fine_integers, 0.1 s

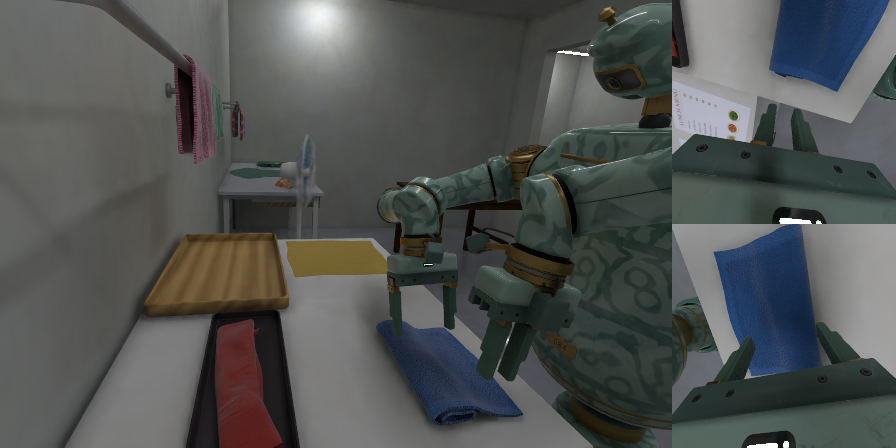R 409 -42 68, -4 26 -97, 100 1 -4, 86. L 402 134 113, 18 0 -98, -98 -1 -18, 22. Base. Camera 694 453 386, -23 -94 -26, -97 22 6
40857,-4234,6803,-20629,-20700,-2317,8649,40200,13363,11282,-21336,21149,-1901,2214,0,0,0

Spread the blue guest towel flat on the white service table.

42289,-3324,6119,-20126,-20029,-3159,8649,41636,14824,12517,-20989,20802,-2538,2214,5,1,-1
